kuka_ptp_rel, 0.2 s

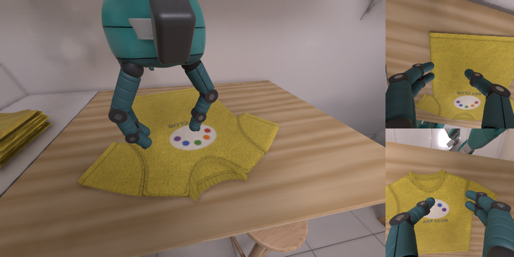R joints 105 7 -82 93 94 -80 -39, 279 160 145, -2 0 -100, -82 57 2, 58, tips 0 -37 146, 12 38 147, -12 38 147. L joints 48 74 -32 83 -100 96 -20, 467 478 143, -1 1 -100, 82 -57 -1, 58, tips 0 38 145, 12 -38 146, -12 -38 146. Torso joints 481. Base. Head 35 40. Camera 178 49 266, 63 44 -64, 58 -82 0

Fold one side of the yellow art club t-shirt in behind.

R: PTP_REL {A1 -1.63, A2 -1.50, A3 -1.74, A4 -0.54, A5 -1.97, A6 1.40, A7 0.72}
R: GRIP(49.2)
R: SET_thumb({thumb_x 0.0, thumb_y -0.7, thumb_z -0.2})
R: SET_index({index_x 0.0, index_y -0.5, index_z -0.1})
R: SET_middle({middle_x 0.0, middle_y -0.5, middle_z -0.1})
L: PTP_REL {A1 -0.02, A2 -1.77, A3 -1.18, A4 -4.01, A5 -1.49, A6 -1.99, A7 -2.75}
L: GRIP(48.6)
L: SET_thumb({thumb_x 0.0, thumb_y 0.6, thumb_z 0.1})
L: SET_index({index_x 0.0, index_y 0.7, index_z -0.1})
L: SET_middle({middle_x 0.0, middle_y 0.7, middle_z -0.1})
